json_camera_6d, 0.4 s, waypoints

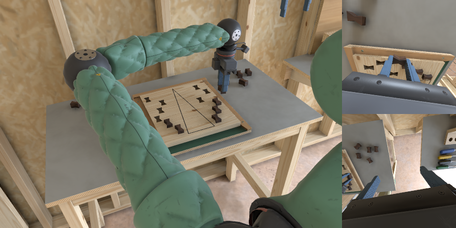R 486 -406 1078, 6 79 60, 90 -31 32, 110. L 198 -108 1051, 2 82 57, 22 55 -80, 33. Camera 641, -6 -79 -61
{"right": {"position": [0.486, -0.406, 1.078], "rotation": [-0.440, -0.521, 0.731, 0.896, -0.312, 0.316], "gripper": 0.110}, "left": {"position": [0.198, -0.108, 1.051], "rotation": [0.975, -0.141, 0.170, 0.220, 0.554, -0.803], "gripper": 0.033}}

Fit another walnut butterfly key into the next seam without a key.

{"right": {"position": [0.485, -0.406, 1.077], "rotation": [-0.440, -0.522, 0.731, 0.896, -0.313, 0.315], "gripper": 0.110}, "left": {"position": [0.114, -0.091, 1.041], "rotation": [0.942, -0.193, 0.276, 0.337, 0.515, -0.788], "gripper": 0.023}}
